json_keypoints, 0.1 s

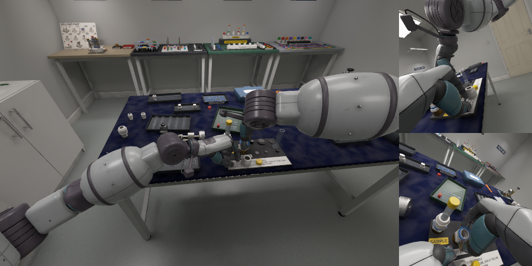R 716 -200 64, 0 0 -100, 90 -43 0, 33, tips 21 31 153, 34 85 154, 9 85 154. L 639 -141 36, 5 -58 -81, -41 73 -54, 0, tips 21 -44 153, 24 -73 155, 9 -54 93. Base. Head -1 40. Camera 255 -2 502, 76 -2 -65, -2 -100 0
{"right": {"points": [716.1, -200.5, 183.9, 691.8, -189.0, 64.0, 740.1, -211.8, 63.9], "thumb": [21.0, 30.8, 152.8], "index": [33.7, 84.8, 154.4], "middle": [9.3, 84.6, 154.0]}, "left": {"points": [632.7, -71.4, 133.5, 634.5, -133.4, 30.3, 642.7, -148.1, 41.2], "thumb": [21.5, -43.7, 152.7], "index": [23.9, -73.5, 154.8], "middle": [8.9, -54.4, 92.8]}, "base": [0.0, 0.0, 0.000], "head": [-0.023, 0.703]}

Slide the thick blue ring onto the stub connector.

{"right": {"points": [717.2, -200.5, 178.4, 699.3, -192.1, 58.5, 734.5, -208.8, 58.4], "thumb": [22.0, 41.5, 150.3], "index": [33.0, 80.0, 153.4], "middle": [9.2, 79.8, 152.5]}, "left": {"points": [634.2, -71.9, 124.6, 631.6, -126.4, 15.9, 647.7, -155.2, 37.0], "thumb": [17.3, -24.4, 156.3], "index": [23.5, -73.6, 154.8], "middle": [8.9, -54.4, 93.0]}, "base": [-0.1, -0.2, 0.000], "head": [-0.026, 0.704]}
